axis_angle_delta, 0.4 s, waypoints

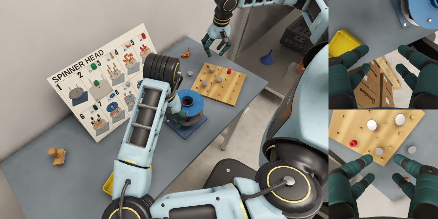R 431 -274 152, 3 -1 -100, 74 67 2, 32, tips 19 -24 131, 19 24 131, -19 24 131, -19 -23 131. L 384 157 200, -1 1 -100, -64 -77 0, 46, tips 19 31 131, 19 -31 131, -19 -31 131, -19 31 131. Base. Camera 184 406 739, 36 -44 -82, -82 -57 -5

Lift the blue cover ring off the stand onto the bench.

right position: -2.5 -1.2 2.2; rotation: 0.38 0.93 0.00 1.7; gripper: 3.2; thumb: 0.0 0.0 0.1; index: 0.0 0.0 0.0; middle: 0.0 0.0 0.0; ring: 0.0 0.0 0.0
left position: 1.0 -14.7 -1.3; rotation: -0.03 -0.02 -1.00 16.4; gripper: 4.6; thumb: 0.0 0.0 0.0; index: 0.0 0.0 0.0; middle: 0.0 0.0 0.0; ring: 0.0 0.0 0.0
base: 0.0 0.0 0.0
